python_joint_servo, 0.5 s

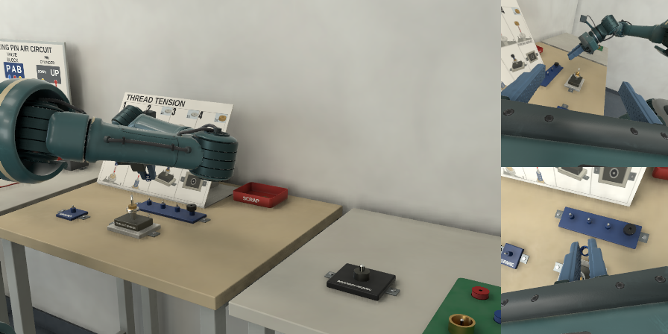R joints 67 59 -74 126 -133 69 54, 486 -186 133, 61 17 -77, 28 -96 1, 12. L joints 29 36 -8 94 -57 84 -59, 456 165 242, -3 -100 -7, -100 2 6, 110. Torso joints 418. Base. Camera -757 -913 574, 90 33 -29, 34 -94 -1
right.servo_j([1.169, 1.025, -1.292, 2.198, -2.321, 1.204, 0.938])
right.gripper.move(0.012)
left.servo_j([0.510, 0.629, -0.146, 1.643, -0.993, 1.468, -1.024])
left.gripper.move(0.110)
torso.move(0.418)
base.move(0.000, 0.000, 0.000)

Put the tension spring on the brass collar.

right.servo_j([1.125, 1.026, -1.355, 2.360, -2.452, 1.276, 1.099])
right.gripper.move(0.000)
left.servo_j([0.511, 0.629, -0.146, 1.644, -0.994, 1.468, -1.022])
